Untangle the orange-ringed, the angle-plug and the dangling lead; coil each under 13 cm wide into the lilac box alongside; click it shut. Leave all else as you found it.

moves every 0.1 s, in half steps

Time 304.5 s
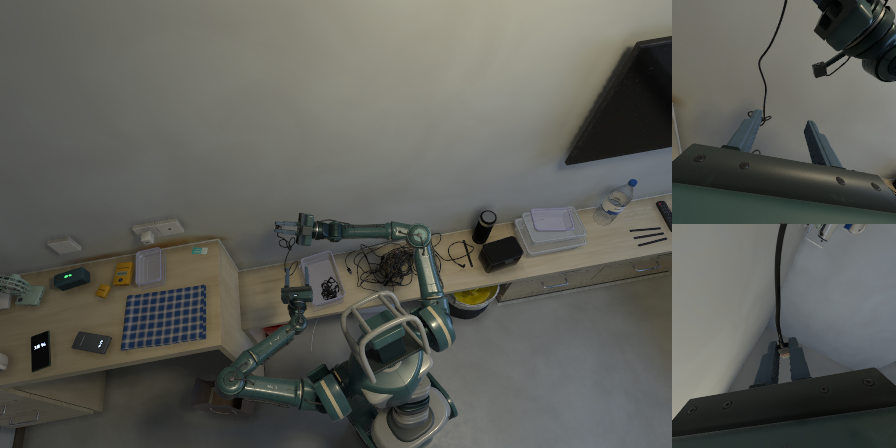C560 R421836442407463492484557420014e546860441 L434885425495500600600500505060e389863317

R488502481500494502500
hold
hold
R500500500
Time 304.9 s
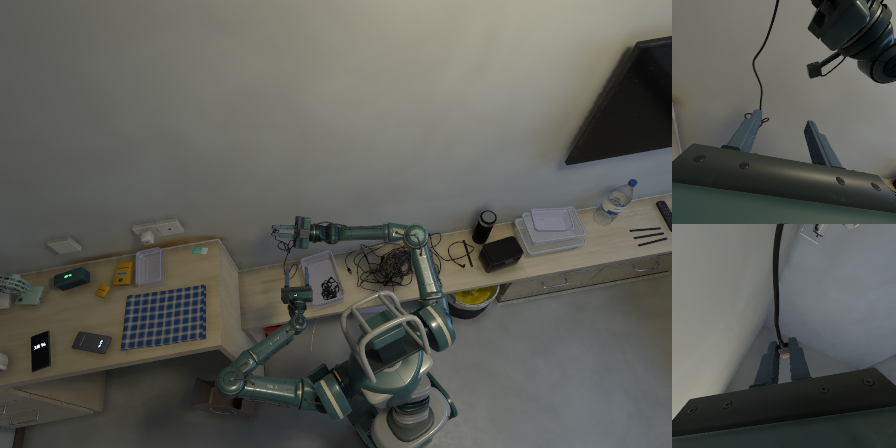C560 R419836439408462490485557419014e544860441 L434885425495500600600500505060e389862317

hold
hold
hold
hold
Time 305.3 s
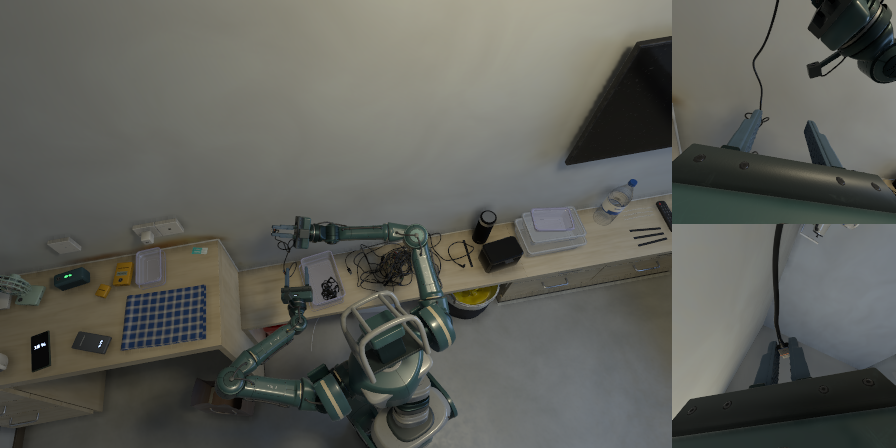C560 R419836439408462490485557419014e544860441 L434885425495500600600500505060e389862317

hold
hold
hold
hold
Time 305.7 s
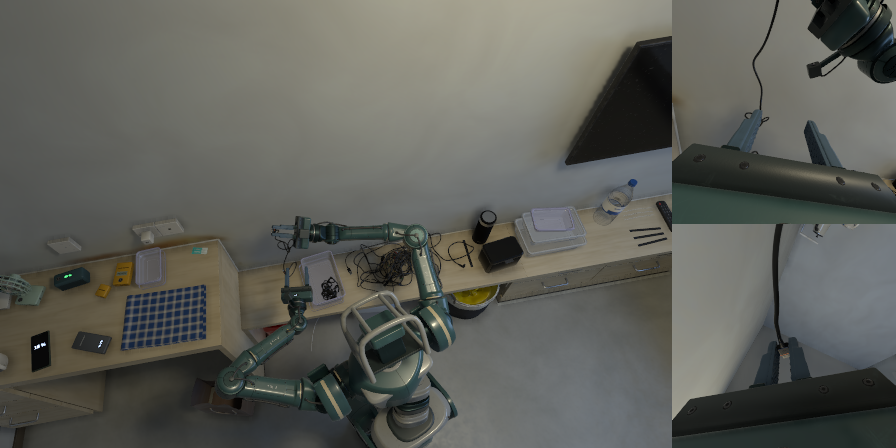C560 R419836439408462490485557419014e544860441 L434885425495500600600500505060e389862317

R508500483 L488500518500488500500
R515500464 L475500535500476500500
R519500455e519484496 L473502545498472501500e523474565
R519498455e519474490 L471502542498472501500e526472564
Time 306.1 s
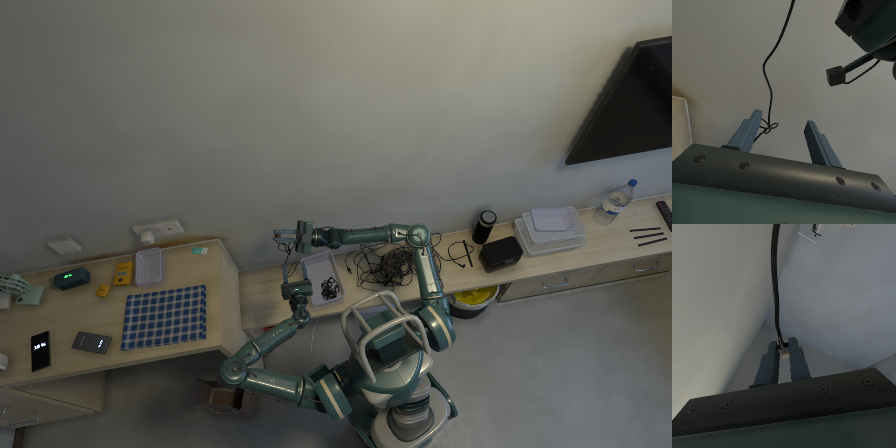C560 R421836434408462490485557419014e547859441 L430885431482500598598500518060e392859326

R519498455 L476498541500480500500e522484553
R519500457 L479500544500488500500e515494541
R519500455 L479502544500492500500e512500536
R519500457 L483500545500494500500e512500534
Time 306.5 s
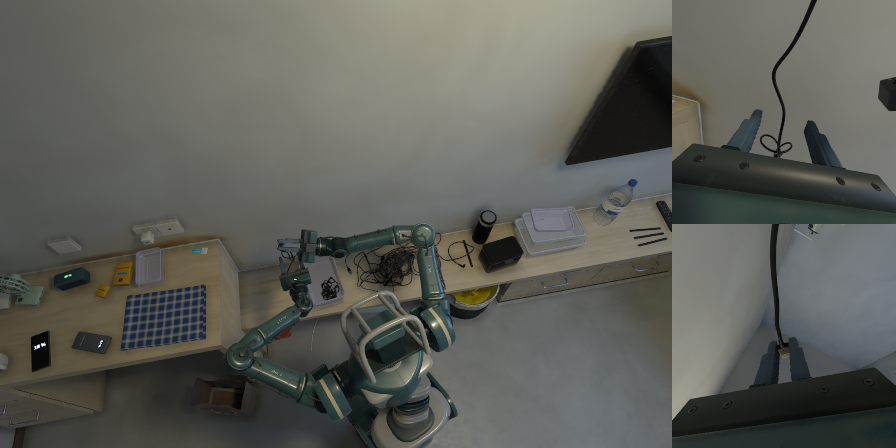C560 R425836424408462490485557419014e550853438 L425885440471500596596500529060e395857335

R514500468 L483500543500494500500e512502534
R512500482 L484500539501492504460e513502532
R523498497502498507500 L489496518502492517500e513496524
R537496509506496516500 L498490491505490532500e513490515
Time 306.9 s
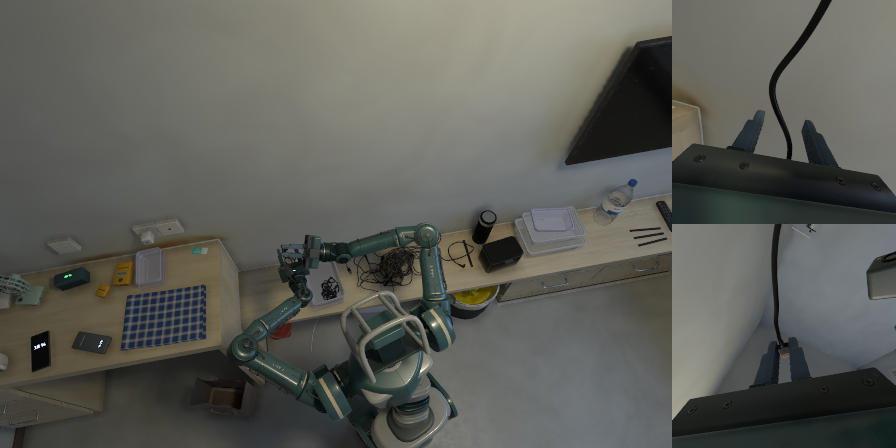C560 R428836420408462490485557419014e553851437 L422885448467499594594502533053e398857342

R544494513507496520500 L501484478507490541500e508494510
R544494515507496520500 L504486476508490543500e500510510
R544492515507494520500 L504486476508490543500e494518507
R545494517507494520500 L504486474506488543500e492522506
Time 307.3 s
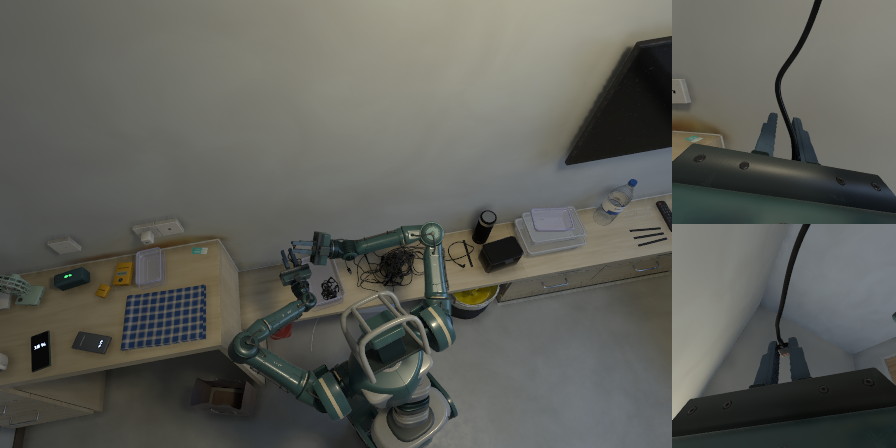C560 R438835423415449484479559422014e559859442 L423882443462482591586530542020e398858343

R546496515507496520500 L504486476506488543500e493520504
R546494513507496520500 L504484474508490543500e489526502
R544494515506496518500 L506488477508490543500e482534498
R545494517505496520500 L506486475508490543500e486528497
